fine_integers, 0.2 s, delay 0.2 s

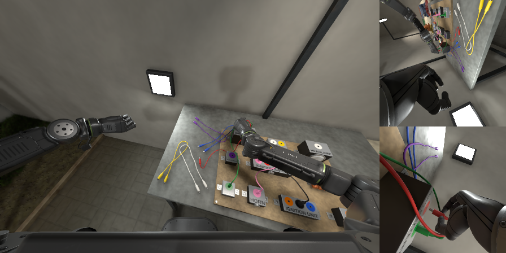R 566 -285 122, 67 -63 -39, 70 71 5, 1, tips 15 29 90, 15 47 92, 6 38 53, -8 35 47, -18 35 43. L 491 259 220, 86 -13 -50, 15 99 0, 7, tips 14 -26 91, 15 -53 92, 5 -37 62, -8 -34 56, -18 -33 50. Base. Head 0 50. Camera 130 1 623, 64 0 -77, 0 -100 0
56606,-28511,12180,7913,18344,-4528,58,1459,2927,9010,1541,4723,9166,553,3766,5251,-816,3528,4728,-1812,3476,4282,49114,25934,22033,1585,20859,-879,681,1424,-2555,9076,1479,-5341,9166,539,-3651,6237,-817,-3382,5572,-1805,-3290,5036,0,0,0,10,8734

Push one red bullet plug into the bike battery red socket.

56549,-28473,11820,7933,18347,-4453,0,1675,4477,8072,1916,3144,8127,553,3768,5243,-822,3542,4707,-1758,3406,4338,49115,25946,22036,1594,20855,-867,734,1420,-2506,9072,1435,-5360,9209,537,-3652,6248,-817,-3383,5578,-1789,-3291,5046,1,1,0,-15,8737
